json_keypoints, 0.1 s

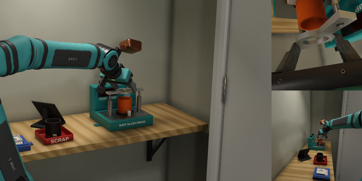R 564 -112 148, 75 -9 -66, 12 99 0, 70. Camera -1045 -707 573, 92 31 -25, 33 -94 2
{"arm": {"points": [473.9, -101.3, 227.1, 558.4, -156.7, 148.2, 569.4, -67.5, 148.5]}}

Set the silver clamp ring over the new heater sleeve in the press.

{"arm": {"points": [474.3, -100.9, 224.0, 559.1, -150.1, 145.1, 569.1, -74.8, 145.4]}}
